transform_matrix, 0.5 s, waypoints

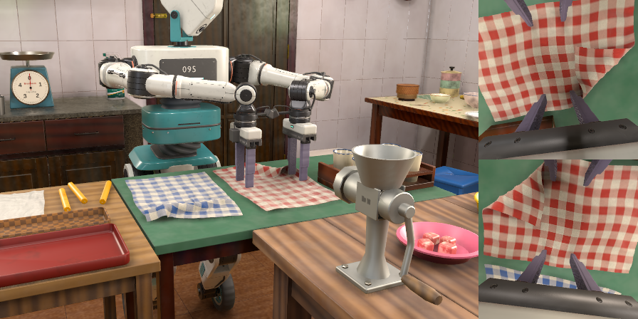R 498 57 787, 0 0 -100, 100 0 0, 60. L 499 238 787, 0 0 -100, -100 0 0, 60. Base. Camera 1796 -519 1240, -89 38 -26, 39 92 1
right matrix: 0.003 1.000 -0.003 0.498 1.000 -0.003 -0.003 0.057 -0.003 -0.003 -1.000 0.787; gripper: 0.060
left matrix: 0.002 -1.000 0.000 0.499 -1.000 -0.002 0.004 0.238 -0.004 0.000 -1.000 0.787; gripper: 0.060
base: 0.000 0.000 0.000

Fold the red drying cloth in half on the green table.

right matrix: -0.005 1.000 0.005 0.498 1.000 0.005 -0.001 0.057 -0.001 0.005 -1.000 0.768
left matrix: 0.002 -1.000 0.001 0.498 -1.000 -0.002 0.003 0.238 -0.003 -0.001 -1.000 0.768
